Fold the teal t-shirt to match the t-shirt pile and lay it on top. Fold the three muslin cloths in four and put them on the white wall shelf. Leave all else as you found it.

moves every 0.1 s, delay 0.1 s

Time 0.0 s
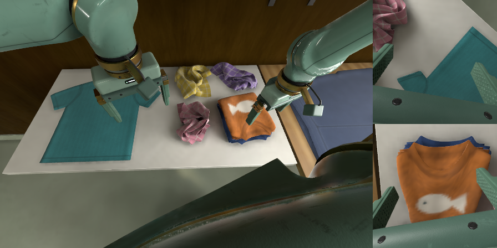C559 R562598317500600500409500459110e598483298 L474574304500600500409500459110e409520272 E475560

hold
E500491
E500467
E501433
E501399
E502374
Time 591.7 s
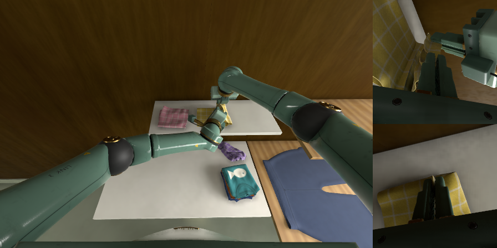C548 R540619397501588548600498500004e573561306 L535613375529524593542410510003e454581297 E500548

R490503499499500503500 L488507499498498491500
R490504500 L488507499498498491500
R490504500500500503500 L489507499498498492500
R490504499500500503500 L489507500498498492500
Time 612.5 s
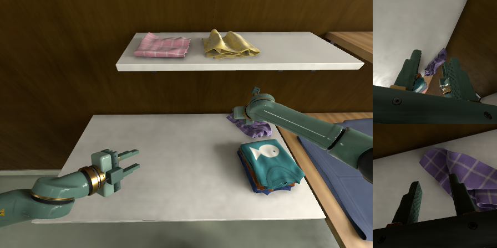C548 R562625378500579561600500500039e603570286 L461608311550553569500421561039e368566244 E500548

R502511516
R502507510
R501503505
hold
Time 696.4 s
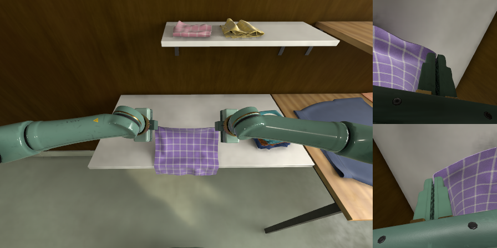C548 R532615351486576563500564423002e606564287 L468615351514576563500436577002e395564288 E500548

R500509503504500500500 L499509503504500500500
L500504501
hold
hold
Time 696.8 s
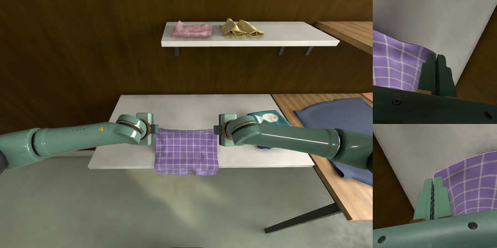C548 R532618352486574566500567426002e606566287 L468618352514573566500433574002e395566287 E500548

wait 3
R501500501 L500499501
R501500503 L500499502
R500499505 L500499504
R499499506 L500500506
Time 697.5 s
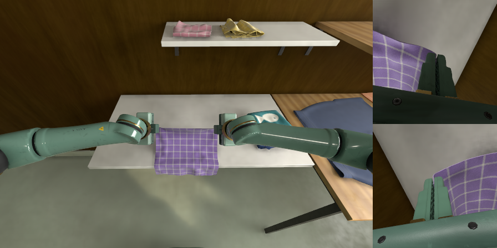C548 R533618353486574566500567426002e605566287 L468618353514573566500433574002e395566287 E500548

R500499506 L500500506
R500499506 L500499505
R500499506 L500499505
R500499507 L499499506
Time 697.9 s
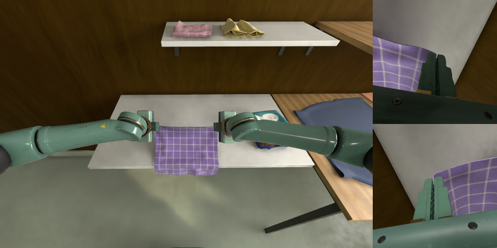C548 R533618356486574566500567426002e604566288 L468618356514573566500433574002e396566288 E500548

R500500507501500500500 L500499506
R500499507 L500499506
R501499505 L500500505
R500499504 L500499503
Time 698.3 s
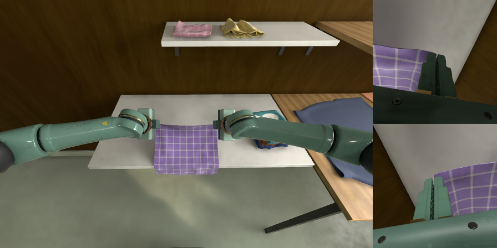C548 R533618359486573567500567426002e604565289 L468618358514574566500433574002e397566289 E500548

L500499501
R500499500
hold
hold
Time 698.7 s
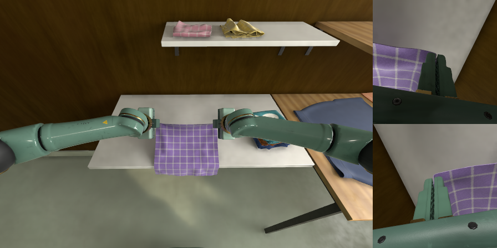C548 R533618360486573567500567426002e603565289 L468618359514573566500433574002e397565289 E500548

hold
hold
hold
hold
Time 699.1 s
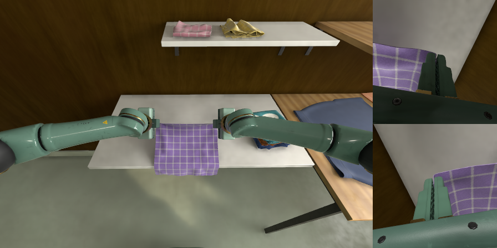C548 R533618360486573567500567426002e603565289 L468618359514573566500433574002e397566289 E500548

hold
hold
R500499501 L500499501
R500499503 L500499502
